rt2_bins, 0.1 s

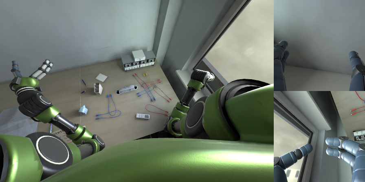R 417 -598 1211, 46 -37 -81, 38 91 -19, 25, tips 0 -21 130, 12 20 130, -12 20 130. L 539 431 1476, 99 -10 14, 9 99 11, 126, tips 0 75 146, 12 -74 147, -12 -74 147. Base. Head -12 62. Camera 94 -15 1818, 46 -10 -88, -21 -98 0

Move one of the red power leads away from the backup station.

0 128 128 128 128 128 128 205 128 128 128 128 128 128 128 128 128 128 128 128 128 128 128 0 128 128 128 128 128 128 128 128 128 129 129 135 128 128
